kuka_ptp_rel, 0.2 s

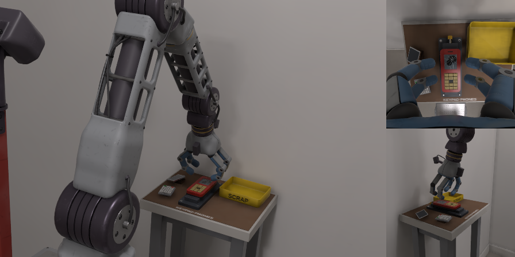R joints 0 16 123 1 23 87, 813 0 66, 31 1 -95, 3 -100 0, 52, tips 18 -34 133, 18 34 133, -18 34 133, -18 -34 133. Torso joints 338. Camera -424 -529 678, 85 40 -34, 45 -89 8

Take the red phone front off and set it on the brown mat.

PTP_REL {A1 0.09, A2 1.93, A3 0.66, A4 0.69, A5 -2.12, A6 -0.86}
